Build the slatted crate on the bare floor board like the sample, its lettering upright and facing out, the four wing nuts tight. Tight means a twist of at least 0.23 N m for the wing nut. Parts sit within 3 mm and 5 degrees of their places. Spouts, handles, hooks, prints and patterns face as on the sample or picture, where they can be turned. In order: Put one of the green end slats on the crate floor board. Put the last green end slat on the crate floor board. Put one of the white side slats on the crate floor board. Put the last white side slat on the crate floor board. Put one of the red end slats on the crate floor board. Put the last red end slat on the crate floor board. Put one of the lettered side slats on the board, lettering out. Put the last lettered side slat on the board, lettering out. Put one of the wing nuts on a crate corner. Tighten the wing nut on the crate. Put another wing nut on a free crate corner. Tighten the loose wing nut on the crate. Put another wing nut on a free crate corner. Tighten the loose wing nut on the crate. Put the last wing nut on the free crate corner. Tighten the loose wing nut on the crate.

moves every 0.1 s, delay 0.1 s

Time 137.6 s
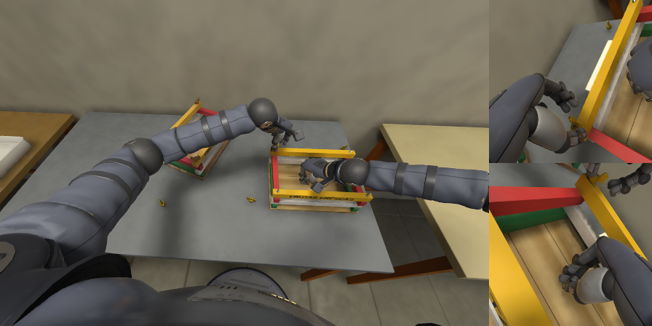C554 R553650338500600501453499588000t514543623i523549625m506550625r490543556l478542551e621563274 L527625361500600500435500424033t518478625i524429626m507430625r490460566l479461559e435591320

Lt496501500
hold
L500502504t497499500
L498502506t497499500
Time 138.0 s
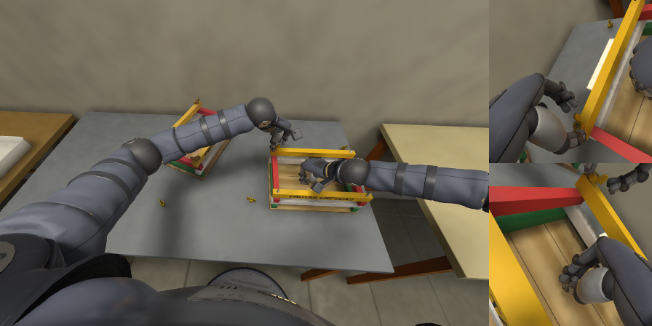C554 R553650338500600501453499588000t514543623i523549625m506550625r490543556l478542551e621563274 L527625361500600500435500424035t516479625i524429626m507430625r490460566l479461559e435591320

L496502510t497498500
L496502513
L499502514t497497499
L503502513
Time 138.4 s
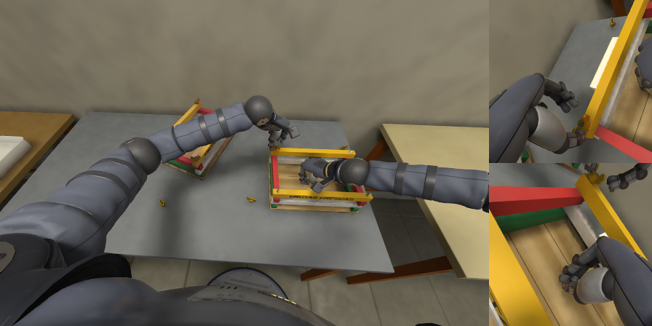C554 R553650338500600501453499588000t514543623i523549625m506550625r490543556l478542551e621563274 L525625364500600500435500424034t514479625i524429626m507430625r490460566l479461559e434590320

L506503512t499497499
L508503510t500497499
L509502508t501496500
L511502506
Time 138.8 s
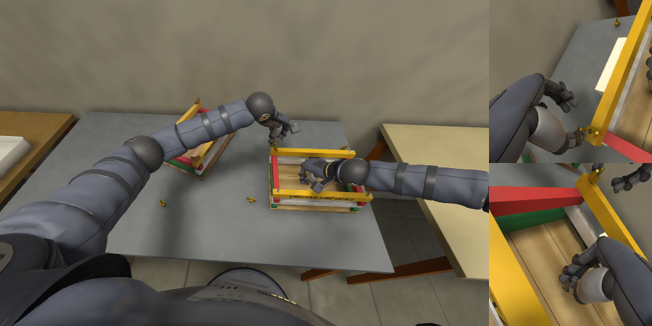C554 R553650338500600501453499588000t514543623i523549625m506550625r490543556l478542551e621563274 L528625367500600500435500424033t513478624i524429626m507430625r490460566l479461559e438589321

L512502503t502497500
L511502500t502497500
L510502497
L508502495t503498500
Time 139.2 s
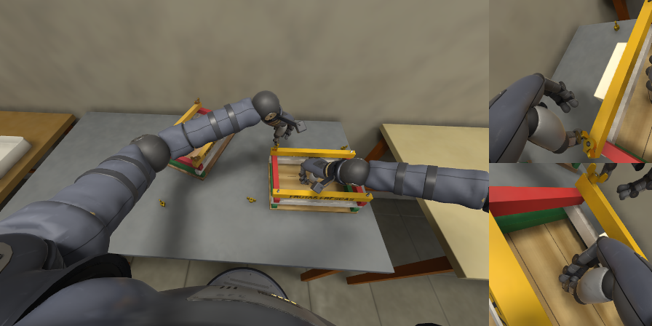C554 R553650338500600501453499588000t514543623i523549625m506550625r490543556l478542551e621563274 L532625367500600500435500424031t513476624i524429626m507430625r490460566l479461559e441589321

L505503494
L502503493t503501500
L500503493t503502500
L497503493t503503500
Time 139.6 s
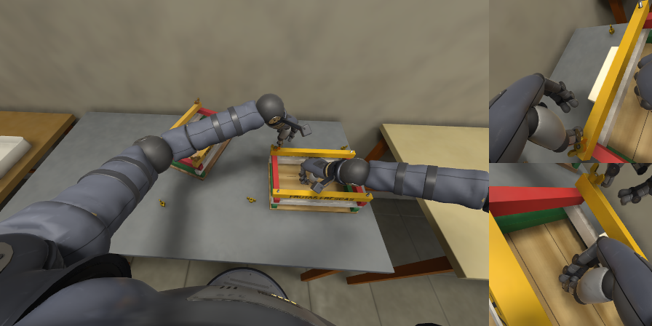C554 R553650338500600501453499588000t514543623i523549625m506550625r490543556l478542551e621563274 L533625363500600500435500424028t515473624i524429626m507430625r490460566l479461559e441590321

L494503495t502504500
L492503497t501505501
L491503499t500505501
L490503503t499505501
